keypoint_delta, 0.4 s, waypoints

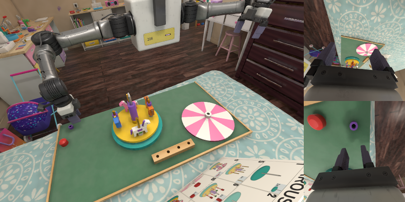R -408 463 418, 0 100 1, -36 -1 93, 35. L 440 252 712, -22 97 -9, 40 0 -92, 94. Base. Camera 542, -6 68 73, 100 9 0

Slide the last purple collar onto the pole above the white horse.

R446540489499500497499501497 L500500500
